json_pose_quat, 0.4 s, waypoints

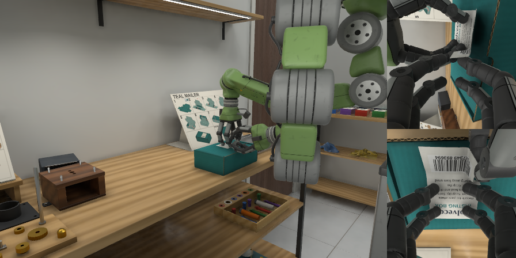R 503 -138 87, 0 0 -100, 0 100 0, 30, tips 19 -23 147, 18 23 147, -18 23 146, -18 -24 146. L 443 -93 111, 96 1 -29, -29 0 -96, 13, tips 18 15 147, 18 -14 146, -18 -14 147, -18 14 146. Base. Camera -162 776 377, 68 -71 -20, -72 -69 -1
{"right": {"position": [0.503, -0.138, 0.087], "rotation": [0.002, -0.002, 1.000, 0.000], "gripper": 0.030, "thumb": [0.019, -0.023, 0.147], "index": [0.018, 0.023, 0.147], "middle": [-0.018, 0.023, 0.146], "ring": [-0.018, -0.024, 0.146]}, "left": {"position": [0.443, -0.093, 0.111], "rotation": [0.422, -0.570, 0.567, -0.419], "gripper": 0.013, "thumb": [0.018, 0.015, 0.147], "index": [0.018, -0.014, 0.146], "middle": [-0.018, -0.014, 0.147], "ring": [-0.018, 0.014, 0.146]}, "base": [0.000, 0.000, 0.000]}

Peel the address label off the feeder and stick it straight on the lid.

{"right": {"position": [0.504, -0.137, 0.082], "rotation": [-0.001, -0.009, 1.000, 0.002], "thumb": [0.018, -0.023, 0.146], "index": [0.018, 0.022, 0.147], "ring": [-0.018, -0.023, 0.147]}, "left": {"position": [0.443, -0.092, 0.111], "rotation": [0.422, -0.570, 0.568, -0.418], "ring": [-0.018, 0.014, 0.147]}}
